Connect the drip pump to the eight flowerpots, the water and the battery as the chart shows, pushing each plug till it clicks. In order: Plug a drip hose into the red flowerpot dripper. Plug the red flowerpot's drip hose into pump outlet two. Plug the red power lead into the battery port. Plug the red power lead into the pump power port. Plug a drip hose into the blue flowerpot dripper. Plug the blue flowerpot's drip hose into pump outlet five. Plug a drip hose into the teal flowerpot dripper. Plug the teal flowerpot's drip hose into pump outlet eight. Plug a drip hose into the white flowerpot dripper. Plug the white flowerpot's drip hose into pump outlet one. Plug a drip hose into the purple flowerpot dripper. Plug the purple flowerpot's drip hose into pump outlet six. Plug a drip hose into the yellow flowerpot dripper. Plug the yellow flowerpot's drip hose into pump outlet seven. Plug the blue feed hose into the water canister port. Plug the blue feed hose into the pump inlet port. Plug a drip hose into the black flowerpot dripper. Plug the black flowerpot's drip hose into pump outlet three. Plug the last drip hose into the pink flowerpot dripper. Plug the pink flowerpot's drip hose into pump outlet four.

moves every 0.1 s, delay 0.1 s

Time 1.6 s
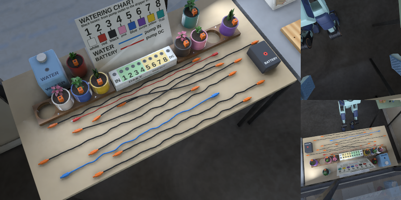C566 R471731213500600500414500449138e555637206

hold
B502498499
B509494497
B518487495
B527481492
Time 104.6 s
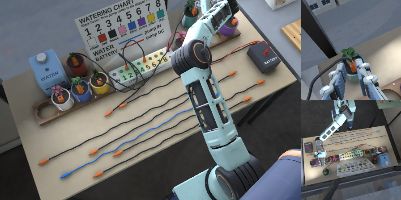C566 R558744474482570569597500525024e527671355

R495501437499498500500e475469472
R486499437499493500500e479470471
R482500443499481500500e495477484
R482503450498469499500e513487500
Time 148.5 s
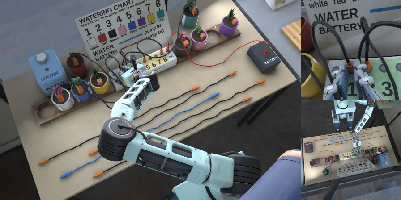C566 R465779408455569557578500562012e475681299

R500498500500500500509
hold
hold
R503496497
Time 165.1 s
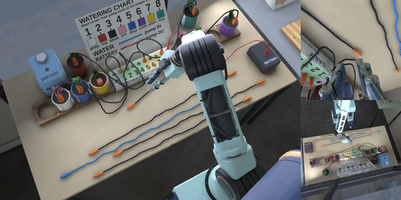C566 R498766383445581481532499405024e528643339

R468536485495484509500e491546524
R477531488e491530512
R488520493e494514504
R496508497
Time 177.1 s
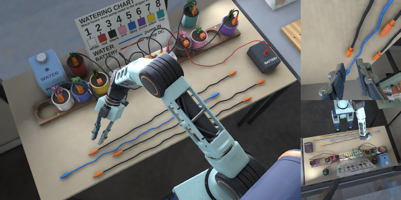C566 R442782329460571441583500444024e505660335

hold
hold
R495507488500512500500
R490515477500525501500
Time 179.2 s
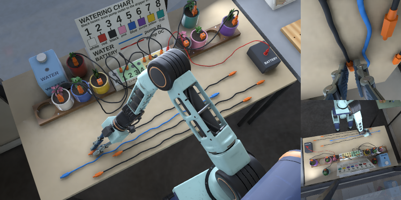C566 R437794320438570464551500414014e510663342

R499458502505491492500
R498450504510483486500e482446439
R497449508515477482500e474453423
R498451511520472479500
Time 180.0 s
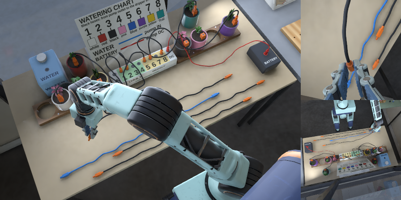C566 R438757329492599487591502459014e500635299

R513475533532470492500e505486457
R517481535533470496500e511484456
R521488536533470500500
R523495538533470503500
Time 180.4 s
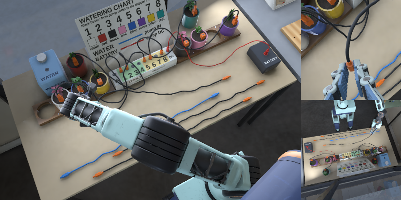C566 R444747343497595532600502503014e502629282

R522503540530473506500
R521509539525476507500
R515511543517483506500
R506514551509491503500
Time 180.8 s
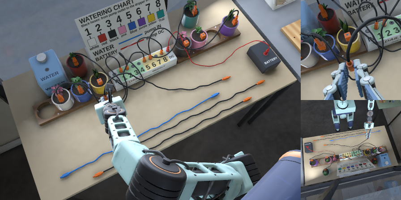C566 R454750360472575560591501541014e500632263

R499517551
R493516540
R492509521
R496503508
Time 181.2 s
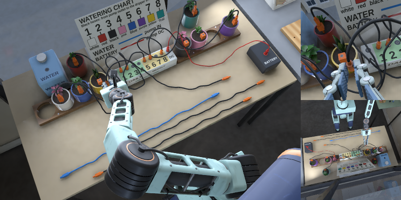C566 R453756379468571562589501545014e488644272

hold
hold
R500500500
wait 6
R486503504501500500500
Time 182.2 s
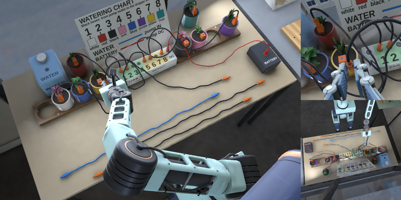C566 R452756380468571562589501545014e487645274

R474505508
R476505513
R487503515
R495501512
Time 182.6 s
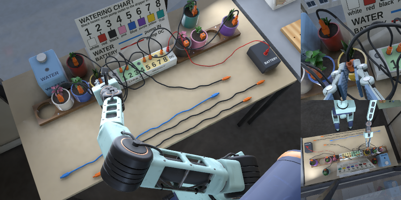C566 R444758383469571563589500545014e485648277

R497501506
R498501502
R500502501
R500503501
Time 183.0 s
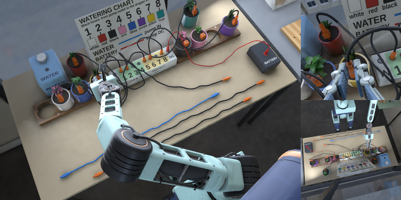C566 R443759387468571563589500545014e484649281

R500505500
R500507500
R500510499
R500511499
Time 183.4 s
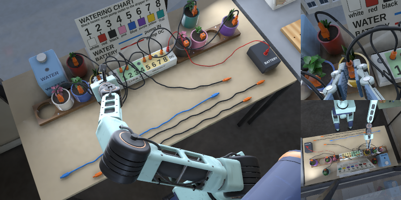C566 R443760387468570563589500545014e483651281

R500511499
R500513499
R500515499
hold
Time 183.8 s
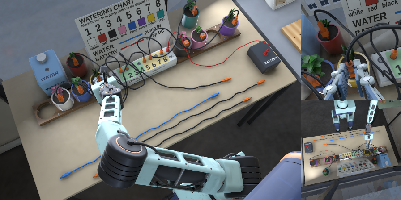C566 R443762387467569564589501545014e481654279

hold
hold
hold
R500504500
R500499500
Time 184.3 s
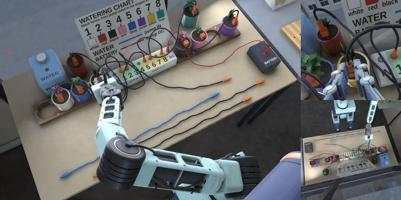C566 R443763387467569565589501545014e480655278

R500497501
hold
hold
hold
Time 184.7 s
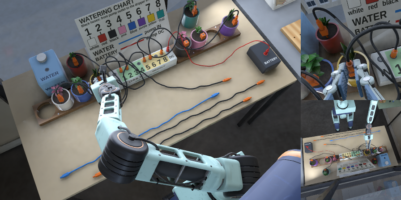C566 R443762387468571563589500545014e482652281

hold
R500498499500500500510
R500498499500500500507
hold
hold
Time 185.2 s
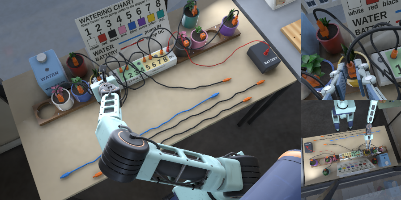C566 R443761387468571563589500545021e483652282

R501495498
R503481495
R507468488500500501500
R512460478
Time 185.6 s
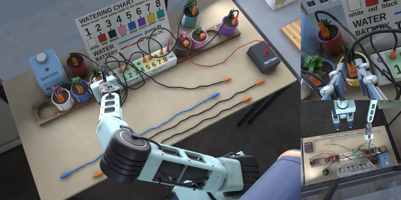C566 R443758386468571563589500545021e485648281

R520467469500500500503
R531484461
R544497467500501499500e514489464
R555498483500504500500e512490478
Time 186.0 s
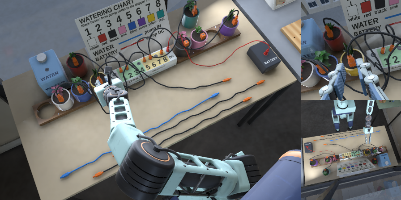C566 R452745373467571563589501545024e495635268

R558499499500513500500e507495486
R552502506499526499500e499504486
R543504508498537499500
R534504509498543499500
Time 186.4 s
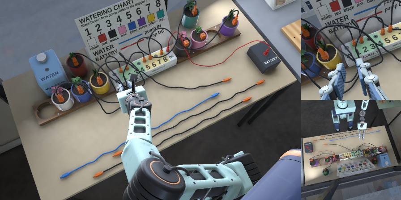C566 R475745370480571567596501527024e498634260

R529505510497545499500e482516511
R528505510496546500500e480518523
R527505509495544501500e481517534
R528504511494544503500e483517543
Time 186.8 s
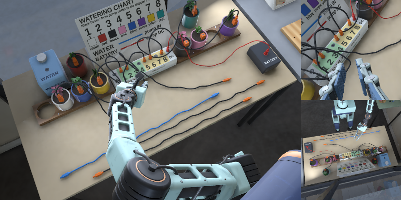C566 R489746374524574562593501463024e492640265

R529504513494544505500
R530505513494544506500
R532505513495544507500
R532505513497543509500e504513556
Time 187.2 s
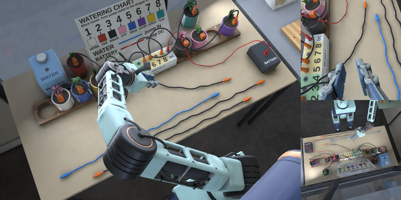C566 R501748379551581530550500413024e486647286

R533505513498543511500e510510554
R534505513500543512500e517506551
R535505512502542513500e522501546
R534505511504541513500
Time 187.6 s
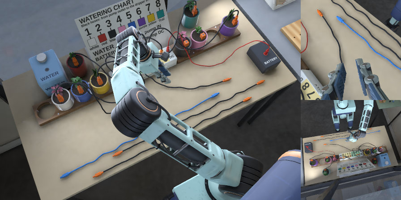C566 R516750385545589494486500401024e491651309

R533505509506541512500
R533505509509541512500
R533505508511540511500e521488514
R534506507513541510500e517488508
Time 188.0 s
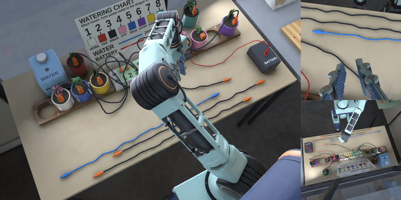C566 R530753389519596482431500428024e502648323

R532507506516541507500e514487501
R531507506517540505500e509486494
R529507505518539502500e502490490
R528508505519540499500e494493486
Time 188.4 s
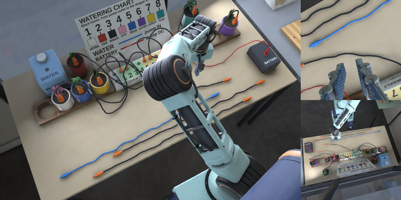C566 R545756392500600499402500482024e508643325

R525509504520539496500e485501484
R525510505520539493500e475511483
R523512506519538490500e463528483
R522513506518538487500e450551482
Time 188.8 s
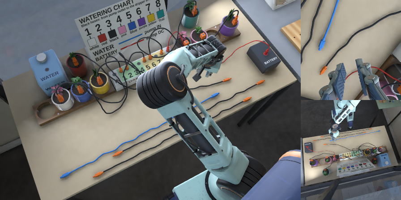C566 R556760394511596525409500541024e503643319

R520513507516535485500e445573482
R518515509513532484500e450592485
R518518510511529484500e466600492
R525526510508524486500e485593503
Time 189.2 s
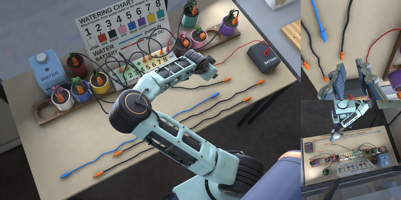C566 R566766397546583531443501582024e482672313

R532535511506519489500e502580515
R529534508503511493500
R520528504501504498500
R508515501
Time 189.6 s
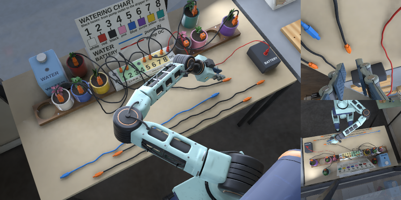C566 R578779401567571521469501595024e481706317

R502505500
hold
hold
R508508502500499500500
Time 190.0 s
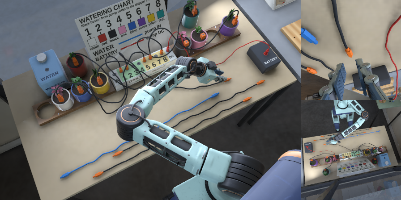C566 R580783401567571521469501595024e482707319

R516516504500497500500
R517521504500497500500
R512520504501497500500
R507518502
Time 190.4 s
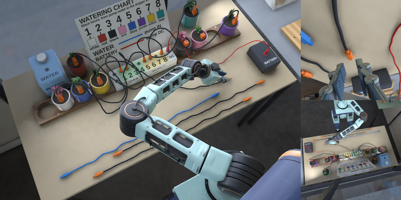C566 R585789403566571523467501594024e485709324

R502514501500499500500e503510502
R500509501
R500505500
R500503500
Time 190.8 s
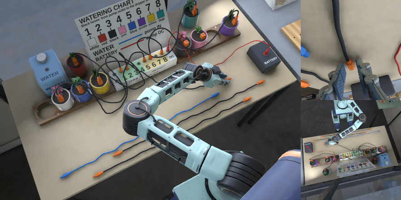C566 R587795403566571525465500594024e486712325

hold
R500501500500500500476
hold
hold
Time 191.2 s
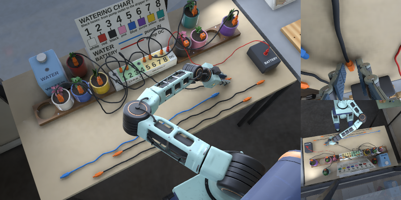C566 R587795403566571525465500594021e486713325

hold
hold
hold
hold
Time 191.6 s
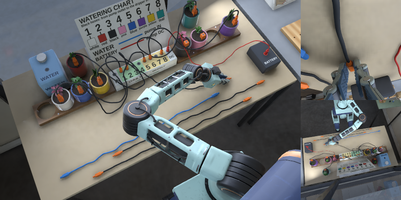C566 R587796403566571525465500594014e486713325

hold
R500490499
R499476499499501501500
R496459501498505506500e500467506
R493449501496510512500
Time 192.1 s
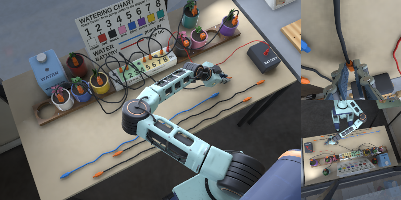C566 R587791403566571524465500594014e486709325

R487447501495516520500
R480450501495521526500
R474456500496523528500e533445525
R469461498498524529500e533452519
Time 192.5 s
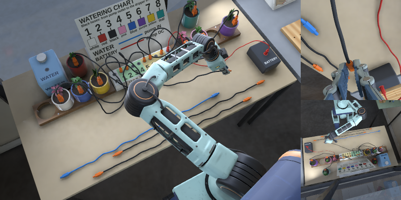C566 R581769403547588507486499599014e492684334

R464467497501524530500e531454512
R461474496503523530500e527457505
R457480496506524530500e521460497
R455485496509524529500e514464490
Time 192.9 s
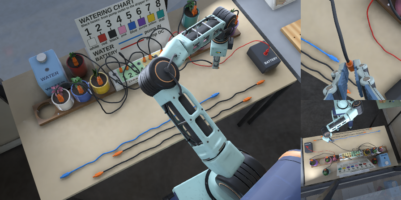C566 R566755402507600499522499598014e505665338

R453492497512523528500e508468485
R451499499514523527500e504472482
R452510502516523525500e500481484
R453518504518523523500e494492487
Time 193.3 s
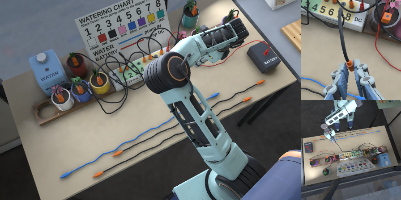C566 R546751401469593521555500584014e508651332

R455524509516519518500e487506493
R455528514513515512500e480519496
R454529522508509507500e478525498
R458526527e482525500
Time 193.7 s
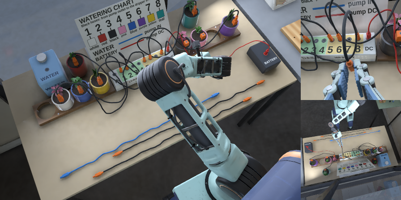C566 R525760405456573552576501564014e503652328

R468520526e489520502
R479513520
R490506511
hold
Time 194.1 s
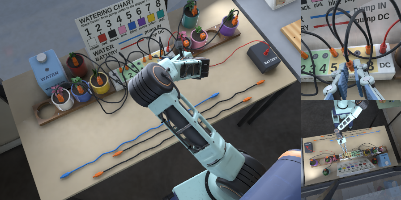C566 R511769416456571555578501562014e498661329

R500501500
hold
hold
hold
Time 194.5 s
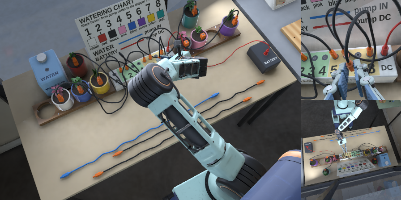C566 R511770416456571555578501562014e498661329

R496499513
R493499526501500500500
R492500530e504510510
R493500528e503511510
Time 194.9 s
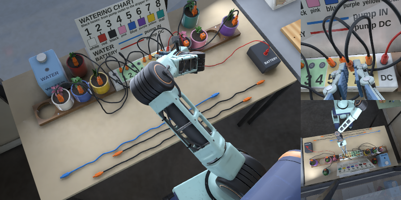C566 R509770423456570555578500562014e499662331

R495506517e501511508
R499512506e500511506
R500513500e499511504
R500509499e499509503
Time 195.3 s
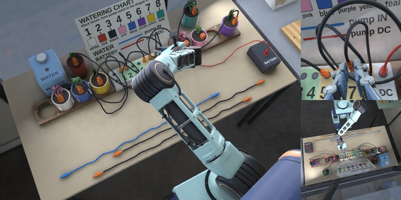C566 R507773430456570556578500562014e500667335

R500505498
R500502497
R499501495
R499500494
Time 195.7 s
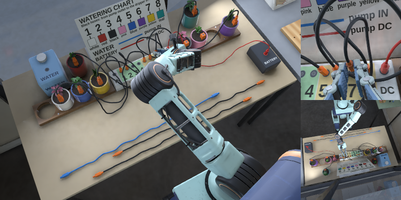C566 R507775429456570556578500562014e499669335

hold
hold
R501500502
R501500504
